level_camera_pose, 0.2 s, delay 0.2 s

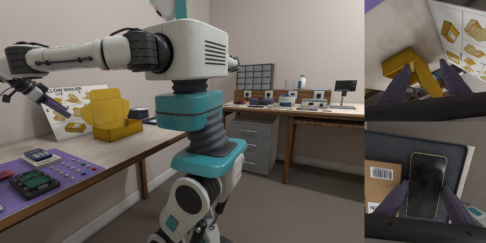R 25 283 1175, 0 100 0, 82 0 -57, 75. L -560 143 876, 39 71 59, -64 -24 73, 64. Base. Camera 300, -1 23 97, 100 4 0
R506571544500600500582500443075 L360536469539571559436476573064 B500500500

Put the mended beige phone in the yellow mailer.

R506568543500600500582500443064
